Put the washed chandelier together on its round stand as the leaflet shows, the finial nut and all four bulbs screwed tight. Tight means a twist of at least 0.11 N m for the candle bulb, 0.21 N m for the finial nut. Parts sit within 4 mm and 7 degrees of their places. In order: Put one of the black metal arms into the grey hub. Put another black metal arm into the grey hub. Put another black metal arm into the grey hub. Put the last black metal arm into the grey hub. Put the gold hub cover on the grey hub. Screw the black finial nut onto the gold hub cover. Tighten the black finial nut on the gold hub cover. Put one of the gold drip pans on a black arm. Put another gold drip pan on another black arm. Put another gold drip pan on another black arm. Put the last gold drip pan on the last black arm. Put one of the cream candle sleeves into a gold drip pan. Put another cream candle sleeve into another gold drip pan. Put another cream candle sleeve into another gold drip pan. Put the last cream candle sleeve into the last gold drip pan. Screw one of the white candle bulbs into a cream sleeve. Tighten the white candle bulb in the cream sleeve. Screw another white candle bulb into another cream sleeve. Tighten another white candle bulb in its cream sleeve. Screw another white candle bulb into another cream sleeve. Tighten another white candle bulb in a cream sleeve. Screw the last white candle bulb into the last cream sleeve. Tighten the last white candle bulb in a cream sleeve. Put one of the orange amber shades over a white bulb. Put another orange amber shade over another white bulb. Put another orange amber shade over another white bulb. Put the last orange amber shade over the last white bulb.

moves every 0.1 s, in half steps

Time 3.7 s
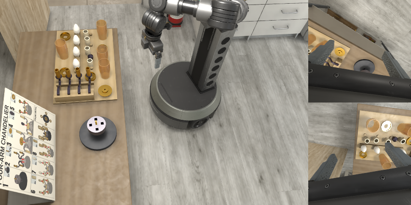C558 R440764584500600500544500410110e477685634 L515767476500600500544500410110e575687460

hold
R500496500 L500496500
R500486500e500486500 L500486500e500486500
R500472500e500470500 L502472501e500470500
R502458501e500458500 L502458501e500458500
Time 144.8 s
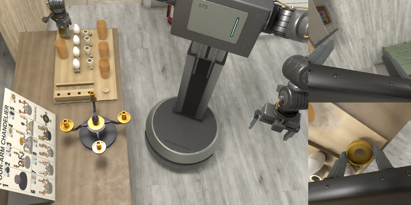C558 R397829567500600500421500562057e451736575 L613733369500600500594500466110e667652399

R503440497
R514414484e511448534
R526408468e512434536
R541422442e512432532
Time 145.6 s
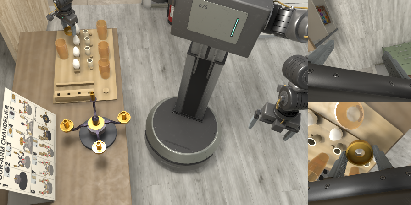C558 R412805544499600501421499562057e453714584 L613732369500600500594500466110e667653399

R560484402e468456468
R559484399e466468463
R555482398e463486455
R552486399e457494444
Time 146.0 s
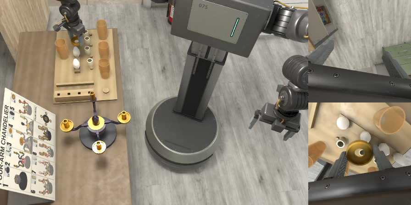C558 R424802524499600500421499562057e446707576 L613733369500600500594500466110e667653399

R548482394e452492432
R547484396
R546484398
R545482395
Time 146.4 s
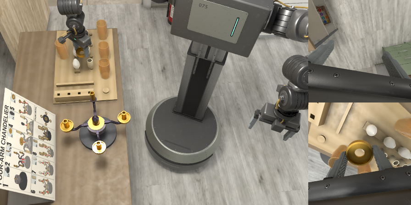C558 R433798503500600500421499562057e436707561 L613733369500600500594500466110e667652399

R545482395
R543484394
R539484395
R536482391
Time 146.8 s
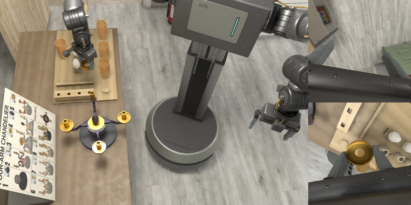C558 R442795480500600500421500562057e429708539 L613733369500600500594500466110e667652399

R531482391e482494384
R530484390e492482382
R527484391e499466381
R525484395e505458386
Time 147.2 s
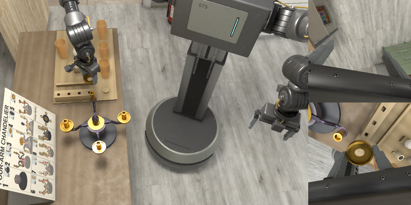C558 R448792458500600500421500562057e427705514 L613732369500600500594500466110e667652399

R520488408e511464402
R515504439
R508520468
R502526490
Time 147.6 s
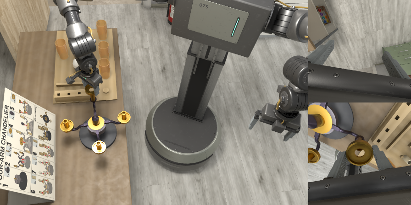C558 R451793446500600501421500562057e429701498 L614733368500600500594500466110e667652399

R498522499
R499516502
R500510500
hold
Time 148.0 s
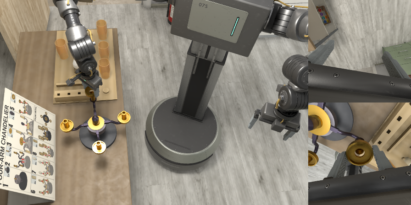C558 R450796446500600500421500562057e429703497 L613733369500600500594500466110e667652399

R502502501
hold
hold
hold
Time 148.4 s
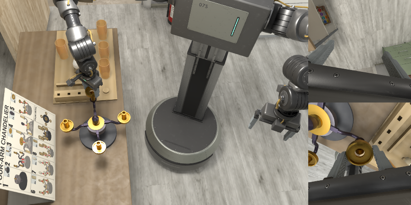C558 R450797446500600500421500562057e429703497 L613733369500600500594500466110e667652399

R500500500
hold
R500504500
R499508502
R499512502
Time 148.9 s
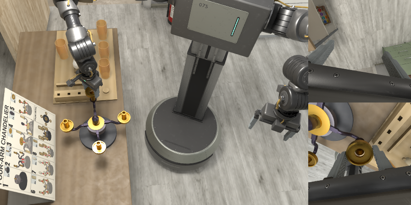C558 R450798446500600500421500562057e429704497 L613733368500600500594500466110e667652399

R500512500
R500510500
R500500500
hold
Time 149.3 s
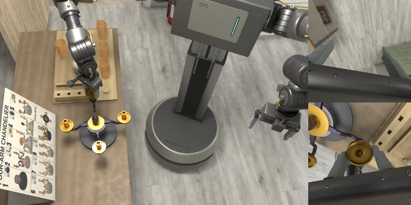C558 R450799447500600500421500562057e429704497 L613733369500600500594500466110e667652399

hold
hold
hold
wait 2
R501498498
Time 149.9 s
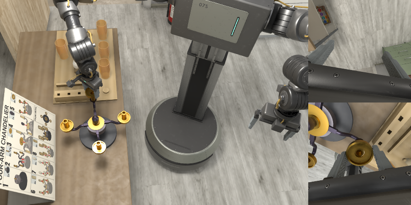C558 R450799447500600500421500562057e429704497 L613733369500600500594500466110e667652399

R501496498
R501498498
R502504501
R502508501
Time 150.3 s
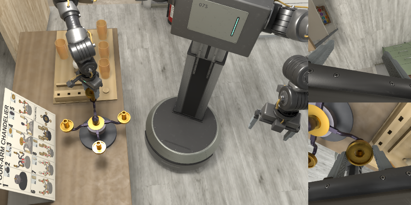C558 R450799446500600500421500562057e429704497 L613733369500600500594500466110e667652399

R500510500
R500510500
hold
R500502500
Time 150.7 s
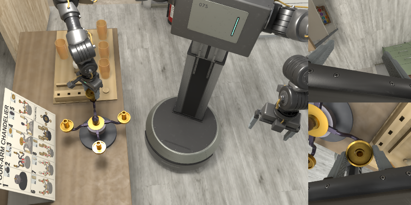C558 R450800446500600500421500562057e429705496 L613733369500600500594500466110e667652399

R500500500
hold
R500514500
R500530500
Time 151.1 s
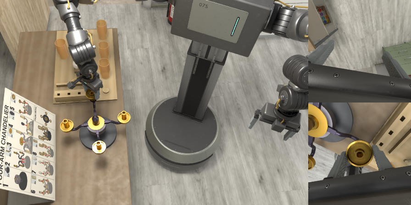C558 R450802446500600500421500562057e429706496 L613733369500600500594500466110e667652399

R500540500
R500540500
R500536500
R500530500497500501515
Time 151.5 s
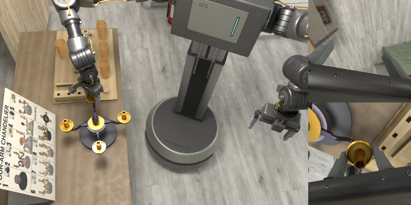C558 R450810446500600500421500562057e430710495 L613733369500600500594500466110e667652399

R500518500
R500506500500500500500
hold
R500496500
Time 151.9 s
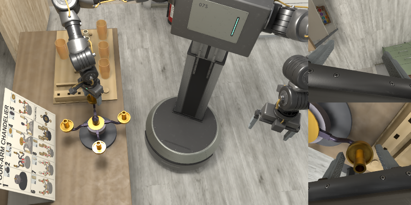C558 R450812446500600500421500562072e430711494 L613733369500600500594500466110e667652399

R501476503
R506452511
R520446538
R536458571500500500473
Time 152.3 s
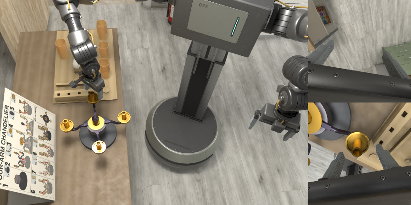C558 R453803451500600500421500562072e429708499 L613733368500600500594500466110e667652399

R541478595e488488565
R536490604
R525496610
R511498612
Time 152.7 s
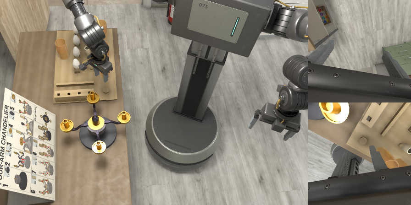C558 R459801473499600499421500562045e427707514 L613733369500600500594500466110e667652399

R496498612
R484496613
R473496609
R460498605
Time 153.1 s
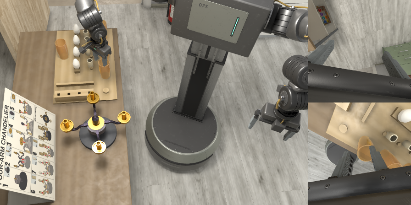C558 R455800495500600499421500562045e430709542 L613733369500600500594500466110e667652399

R446498596
R434500589e552494618
R431520574e540482577
R435548561e525484546
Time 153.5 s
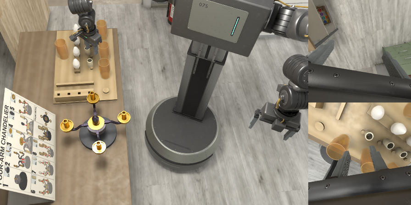C558 R442803513500600500421500562045e439707566 L613732369500600500594500466110e667652399

R454578539e505500504
R477596518
R491592505
R498572499
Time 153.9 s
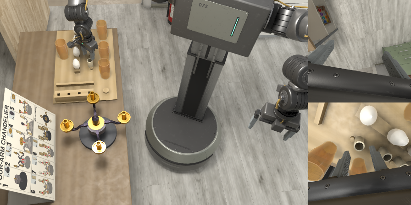C558 R437821517500600500421500562045e438708563 L613733369500600500594500466110e667652399

R503542499
R503516499
hold
hold
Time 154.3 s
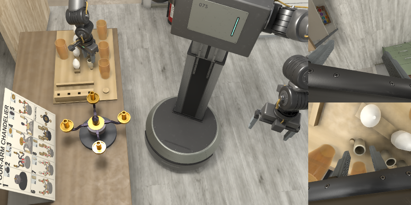C558 R438824517500600500421500562045e436709559 L613733369500600500594500466110e667652399

R502514501500498500500e489496480
R500530500
R502536501
R501532498
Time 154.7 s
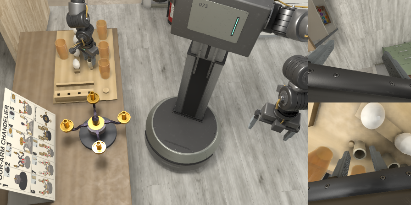C558 R438830517500600500421500561045e433709553 L613733368500600500594500466110e667652398

R501518498
hold
hold
R502498501500500500477
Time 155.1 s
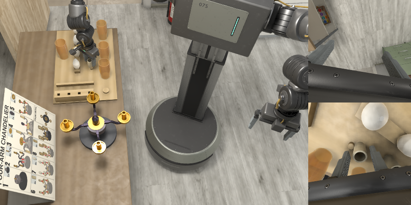C558 R438832517500600500421500561045e433710551 L613733369500600500594500466110e667652398

R500500500
hold
hold
hold
hold
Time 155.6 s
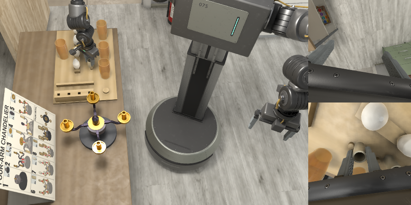C558 R438832517500600500421500561027e433710551 L613733369500600500594500466110e667652398

R500496500
R500482500
R500468500
R502460501
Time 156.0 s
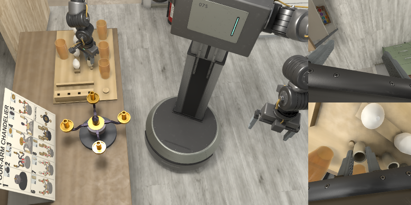C558 R438827516500600500421500561027e434709554 L613733368500600500594500466110e667652398

R502460501
R502474501
R500490500
hold
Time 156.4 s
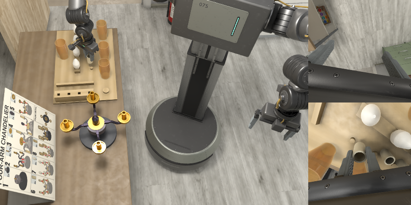C558 R438823517500600500421500561027e435707558 L613733369500600500594500466110e667652398

hold
R500472496e504488511 Le500502500
R499444487
R496436456
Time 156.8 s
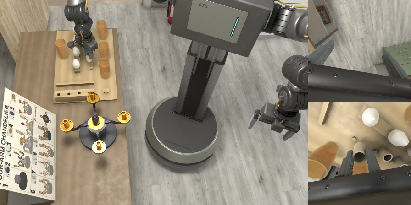C558 R437816515500600500421500561027e436705560 L613733369500600500594500466110e667652398

R491444422
R487458398
R485468388
R487474387
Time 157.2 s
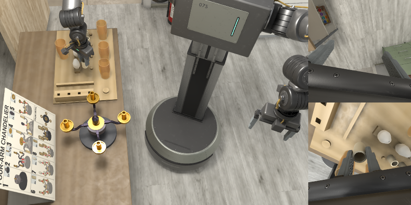C558 R435807494500600500421500561027e432708549 L613733368500600500594500466110e667652398

R491472388
R499470390
R504470390
R508470390e488500394
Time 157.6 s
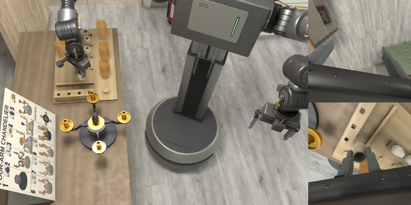C558 R435801471500600500421500561027e427711529 L613733369500600500594500466110e667652398

R512472389e495494395
R517472389e500482393
R520474393e506468389
R522470393e514454390
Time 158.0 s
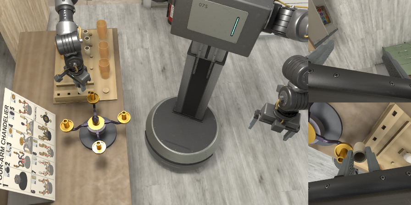C558 R438796449500600500421500561027e427707507 L613733368500600500594500466110e667652398

R523468390e521452389
R524470392e527462396
R527470391e536470396
R532472396e544466397
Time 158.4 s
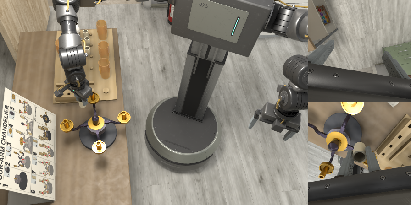C558 R443790426500600500421500561027e433699484 L613733369500600500594500466110e667652398

R535472397e548472403
R540470397e553482407
R545470400e558488410
R551472402e567486410
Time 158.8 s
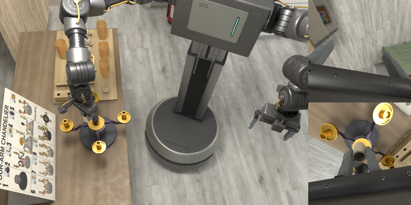C558 R452784405500600500421500561027e444695464 L613733369500600500594500466110e667652398

R552472403
R552476409
R548480418e579486428
R533498442e561492448
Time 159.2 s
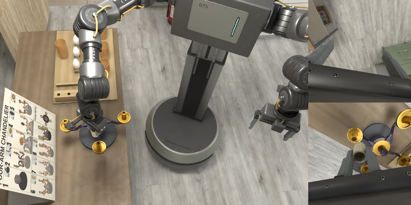C558 R462779387500600500421500561027e460692447 L613733368500600500594500466110e667652398

R516516470
R504528491
R498526499
R497520501
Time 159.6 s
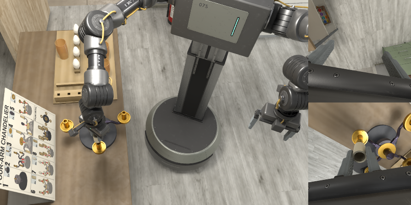C558 R463784385500600500421500561027e465694443 L613733369500600500594500466110e667652398

R499516502
R502510501
R502506501
R500502500
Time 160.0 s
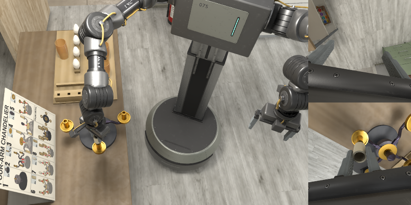C558 R463786385500600500421500561027e464696443 L614733368500600500594500466110e667652398

hold
hold
hold
hold
R502504501
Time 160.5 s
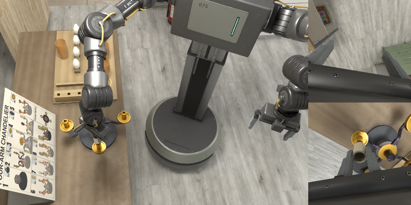C558 R463786385500600500421500561027e464696443 L613733369500600500594500466110e667652398

R502508501
R500512500
R498510499
R499510502
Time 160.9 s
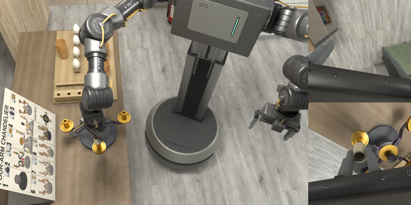C558 R463788385500600500421500561027e465697443 L613733369500600500594500466110e667652398

R499510502
R501512503
R500512500
R500510500
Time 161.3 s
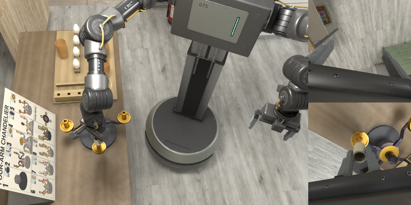C558 R463791385500600500421500561027e465699443 L613733369500600500594500466110e667652398

R500510500
R500510500
R500510500
R500510500
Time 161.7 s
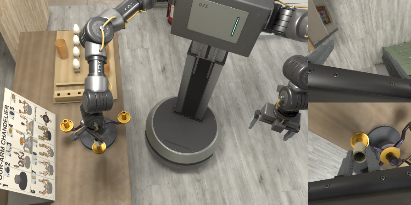C558 R463793385500600500421500561027e465700442 L613733368500600500594500466110e667652398

R502510501
hold
hold
hold
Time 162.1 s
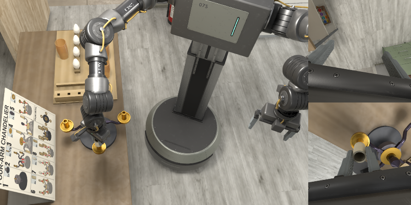C558 R463794385500600500421500561027e465701442 L613733368500600500594500466110e667652398

R499514502
R499530502
R500538500
R498538499
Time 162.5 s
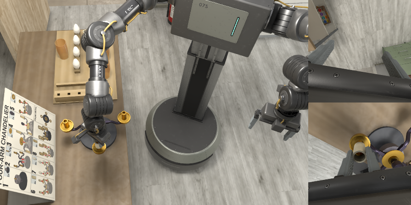C558 R463800385500600500421500561027e465705442 L613733369500600500594500466110e667652398

R498532499
R500524500499500502516
R500512500
hold
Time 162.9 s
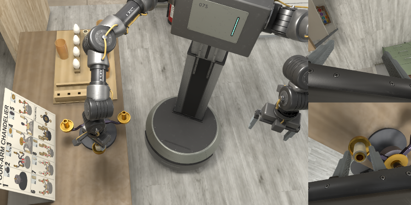C558 R463804385499600500421500561043e467708441 L613733368500600500594500466110e667652398

hold
R501496503
R502472501
R499442502
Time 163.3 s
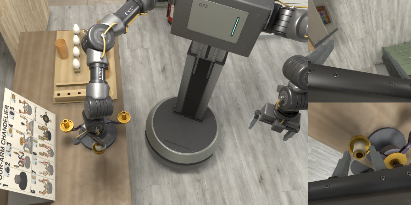C558 R463801385499600500421500561043e466707441 L613733368500600500594500466110e667652398

R501414513
R500410533501502498500
R498440567501504498500
R494476596500508500500
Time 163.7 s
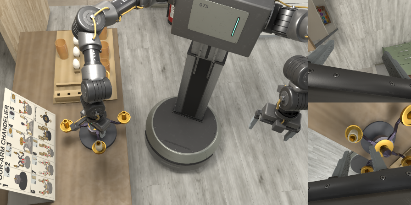C558 R463786394499600499422500562043e457695449 L614733368500600500594500466110e667652398

R493504613500508500500e422490586
R495514614501508498500e431496585
R495518614501508498500
R494516611503508499500
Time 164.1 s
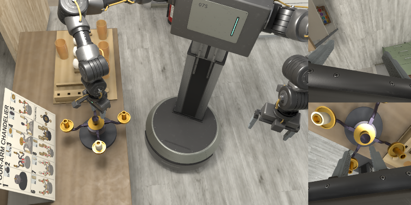C558 R462789417499600499426500567043e442695467 L613733369500600500594500466110e667652398

R491516612503508499500
R489516613503508499500
R486516614500508500500
R483516611500508500500
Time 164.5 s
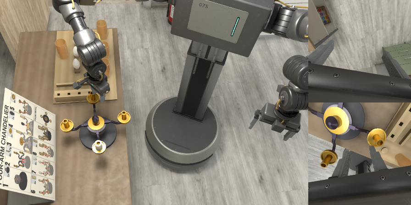C558 R459792440499600499429500571043e433697486 L613733368500600500594500466110e667652398

R480516612501508498500e469512602
R479516609501508498500e475508605
R479514609500508500500e481514610
R479514609502508501500
